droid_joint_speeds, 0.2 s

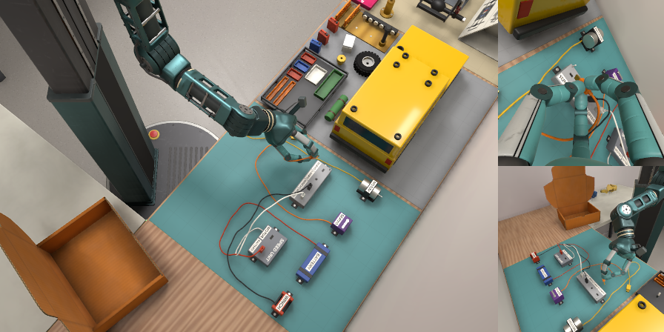R joints 39 -1 87 51 -66 25, 489 -198 897, 74 -36 -57, -25 -93 27, 4, tips 0 -3 149, 12 7 152, -13 7 152. Torso joints 811. Base. Camera 318 -731 2056, 0 39 -92, 100 -1 0

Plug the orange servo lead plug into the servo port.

[-0.30, 0.27, 0.03, -1.12, -0.48, -0.14, 1.00, 0.000, 0.000, 0.000, 0.000, 0.000, 0.000, 0.000, 0.000, 0.000, 0.000, 0.000, 0.000, 0.00]
